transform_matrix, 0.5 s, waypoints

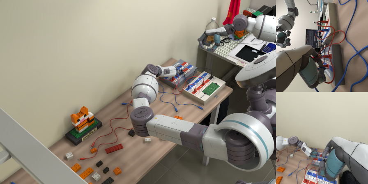R 636 -399 272, 0 57 -82, 100 1 0, 6, tips 24 39 134, 26 78 135, 9 54 92. L 818 -287 77, 52 -63 -58, 71 70 -12, 0, tips 24 -43 134, 28 -68 136, 9 -56 79. Camera -244 1157 1560, 50 -54 -68, -74 -67 -1
right matrix: -0.010 1.000 -0.003 0.636 0.818 0.009 0.575 -0.399 0.575 0.003 -0.818 0.272; gripper: 0.006; thumb: 0.024 0.039 0.134; index: 0.026 0.078 0.135; middle: 0.009 0.054 0.092
left matrix: -0.485 0.706 0.516 0.818 0.349 0.697 -0.627 -0.287 -0.802 -0.124 -0.584 0.077; gripper: 0.000; thumb: 0.024 -0.043 0.134; index: 0.028 -0.068 0.136; middle: 0.009 -0.056 0.079

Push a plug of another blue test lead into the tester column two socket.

right matrix: -0.009 1.000 -0.003 0.636 0.818 0.009 0.575 -0.399 0.575 0.003 -0.818 0.272; thumb: 0.024 0.040 0.134; index: 0.026 0.077 0.135
left matrix: -0.492 0.705 0.510 0.818 0.363 0.699 -0.616 -0.283 -0.792 -0.118 -0.600 0.073; thumb: 0.025 -0.049 0.132; index: 0.028 -0.062 0.133; middle: 0.009 -0.056 0.078
